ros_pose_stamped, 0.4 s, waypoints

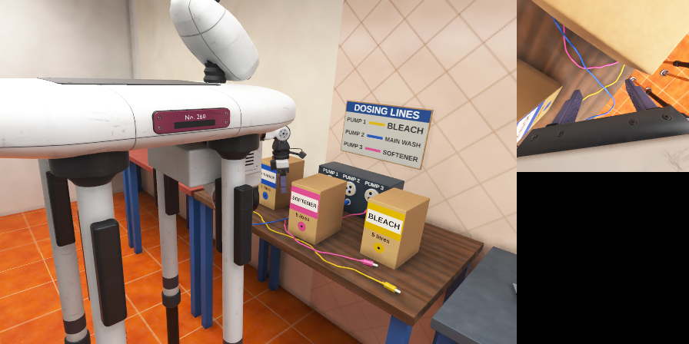R 642 193 177, 6 -11 -99, -66 -75 4, 78. Base. Camera -277 -638 624, 65 70 -30, 74 -67 5
pose: {position: {x: 0.6419, y: 0.1925, z: 0.1767}, orientation: {x: 0.934, y: -0.353, z: 0.045, w: 0.040}}
gripper: {position: 0.0783}
base: {forward: 0.0000, left: 0.0000, turn_left: 0.000}

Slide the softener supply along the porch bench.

pose: {position: {x: 0.6180, y: 0.1539, z: 0.1718}, orientation: {x: 0.899, y: -0.437, z: 0.019, w: 0.012}}
gripper: {position: 0.1100}
